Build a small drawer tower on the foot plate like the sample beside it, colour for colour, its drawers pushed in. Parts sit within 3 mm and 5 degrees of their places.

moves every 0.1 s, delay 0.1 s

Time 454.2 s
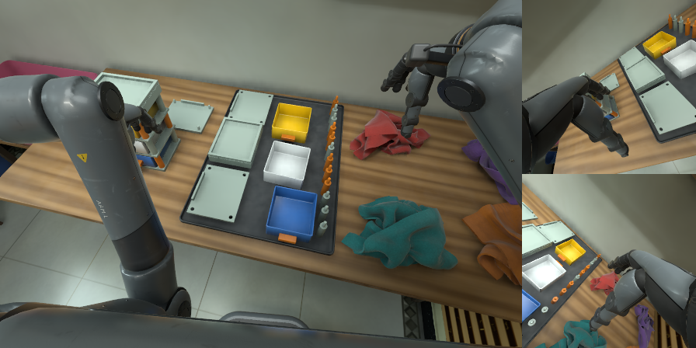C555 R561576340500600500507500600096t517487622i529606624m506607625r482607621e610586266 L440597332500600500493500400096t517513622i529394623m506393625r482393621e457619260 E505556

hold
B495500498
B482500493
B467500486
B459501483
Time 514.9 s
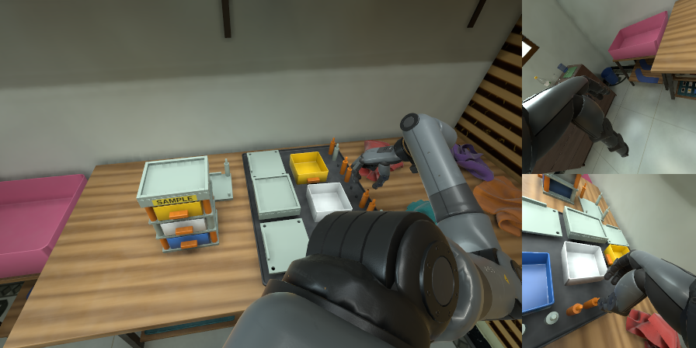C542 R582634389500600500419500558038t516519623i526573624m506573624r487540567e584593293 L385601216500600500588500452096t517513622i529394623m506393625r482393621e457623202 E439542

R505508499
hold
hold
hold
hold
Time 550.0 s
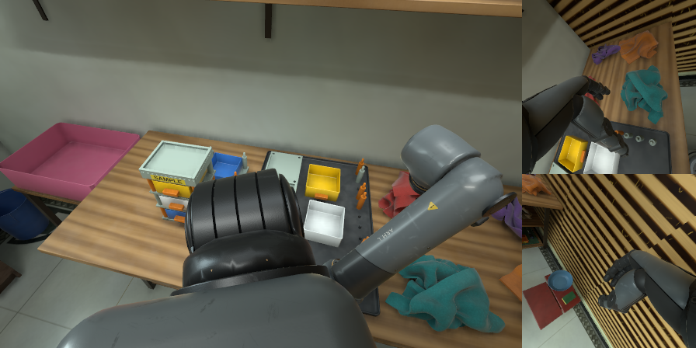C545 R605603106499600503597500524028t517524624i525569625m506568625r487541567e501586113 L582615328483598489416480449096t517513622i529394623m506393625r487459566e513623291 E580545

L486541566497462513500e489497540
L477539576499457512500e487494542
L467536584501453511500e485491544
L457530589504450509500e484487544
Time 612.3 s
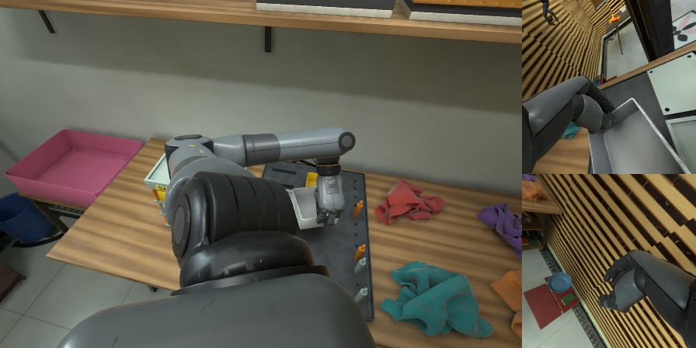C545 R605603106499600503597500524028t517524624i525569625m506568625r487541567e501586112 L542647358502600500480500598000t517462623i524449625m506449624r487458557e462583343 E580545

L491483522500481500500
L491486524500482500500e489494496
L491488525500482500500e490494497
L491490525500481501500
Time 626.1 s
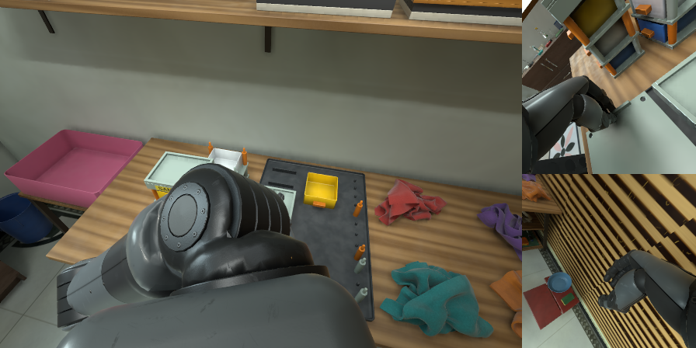C545 R605603106499600503597500524028t517524624i525569625m506568625r487541567e501586112 L486663346508600497595491469000t516460623i524444624m506444625r487458557e435596287 E580545

L504458522499514500500e491486517
L505464530500515500500e495488522
L506472536500515500500e498490525
L507479541500515500500e500492527
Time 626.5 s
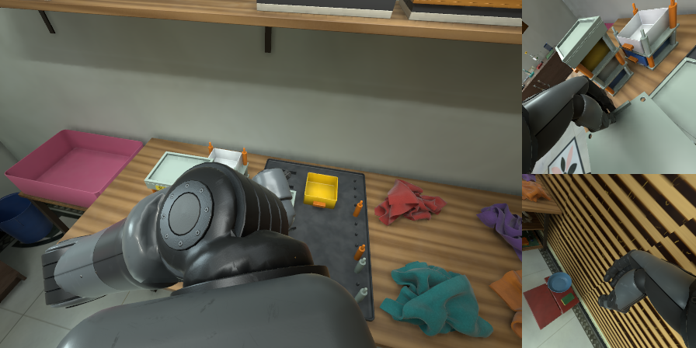C545 R605603106499600503597500524028t517524624i525569625m506568625r487541567e501586113 L488647357507600495586492450000t516460623i524444624m506445624r486457556e432591296 E580545

L508484545500516500500e502492529
L508487548500518500500e503491529
L508489551500518500500e504490529
L508491552501518499500e507492527
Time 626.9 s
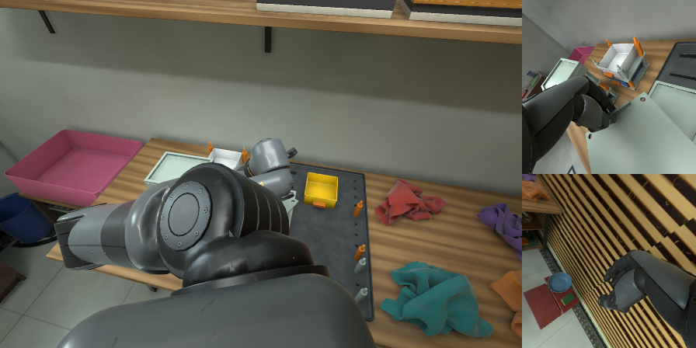C545 R605603106499600503597500524028t517524624i525569625m506568625r487541567e501586112 L491640377505600493570491429000t516460623i524444624m506445624r486457556e434587310 E580545

L508491552501519499500e511502520
L506491551501519500500e512502519
L505492551501519500500e510494522
L502492551501519499500e508489523
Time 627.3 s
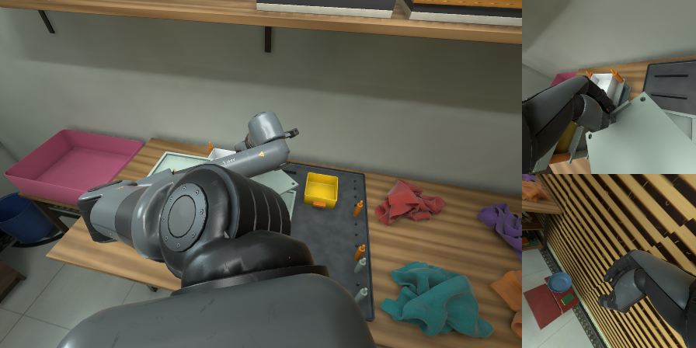C545 R605603106499600503597500524028t517524624i525569625m506568625r487541567e501586112 L495636399503600492548491412000t516460623i524444624m506445624r486457556e439586320 E580545

L498492551501519499500e509488523
L494493550501518500500e509488521
L489494547501517500500e509488519
L483495540501515500500e506489514
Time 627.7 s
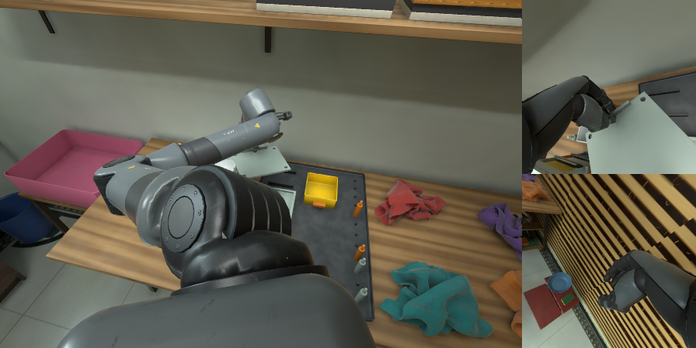C545 R605603106499600503597500524028t517524624i525569625m506568625r487541567e501586112 L493633421500600491521491403000t516460623i524444624m506445624r486457556e443580330 E580545

L478497532501513500500e503490509
L472499523501512500500
L466501517501512500500
L458503513501513500500e495500495
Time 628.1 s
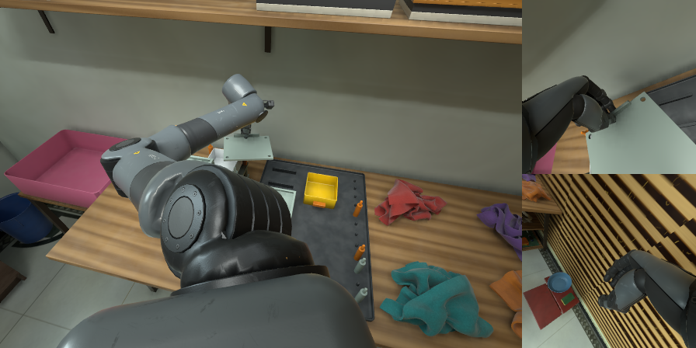C545 R605603106499600503597500524028t517524624i525569625m506568625r487541567e501586112 L483631434498600492501492400000t516460623i524444624m506445624r486457556e443576332 E580545

L453505510500514500500e497505494
L455510507500514500500
L463514506501512500500
L477514504501508500500
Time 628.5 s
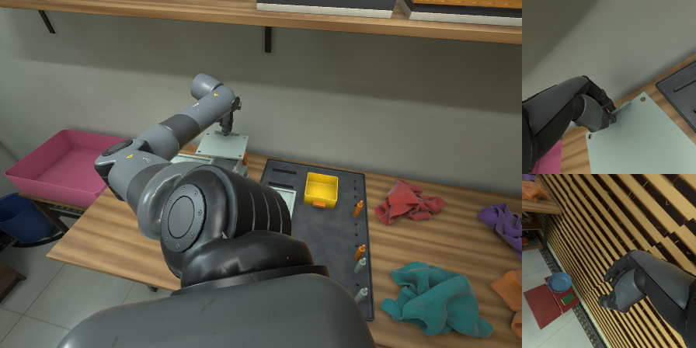C545 R605603106499600503597500524028t517524624i525569625m506568625r487541567e501586112 L464635439497600493481492402000t516460623i524444624m506445624r486457556e442578331 E580545

L490512502500504500500
L497507501500502501500
L499502500
hold
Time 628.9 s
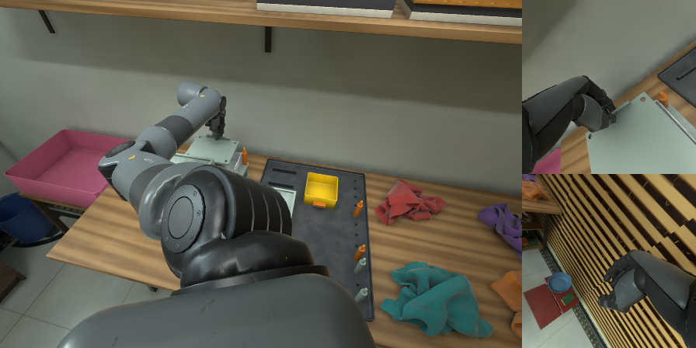C545 R605603106499600503597500524028t517524624i525569625m506568625r487541567e501586112 L460639440497600493475493404000t516460623i524444624m506445624r486457556e443578331 E580545

hold
hold
Lt506469485i499517492m500517490
hold
hold
